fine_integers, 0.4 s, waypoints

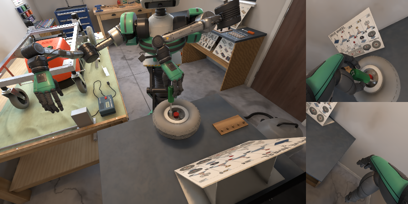R 584 -436 281, 0 0 -100, 89 46 0, 95, tips 15 -8 124, 21 102 126, 4 102 125, -12 103 122, -27 100 104. L 490 61 258, 1 -1 -100, -72 -70 0, 39, tips 15 -20 124, 24 -73 125, 7 -74 125, -10 -40 66, -21 -39 60. Base. Camera 1016 50 690, -72 -11 -69, -8 99 -7
58361,-43574,28125,16298,26854,50,9525,1509,-844,12389,2085,10184,12552,412,10177,12523,-1231,10275,12165,-2745,10048,10438,49022,6141,25805,28907,-12198,225,3860,1548,-1990,12441,2392,-7341,12498,650,-7357,12500,-978,-3998,6587,-2128,-3922,5953,0,0,0

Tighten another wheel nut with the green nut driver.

58368,-43587,28108,16300,26857,54,9538,1479,-945,12417,2094,10243,12493,408,10162,12525,-1235,10270,12164,-2780,10190,10359,48988,6099,25779,28896,-12221,168,2769,1457,-2636,12443,2393,-6850,12500,650,-6765,12502,-979,-3997,6594,-2095,-3920,5885,2,4,-3
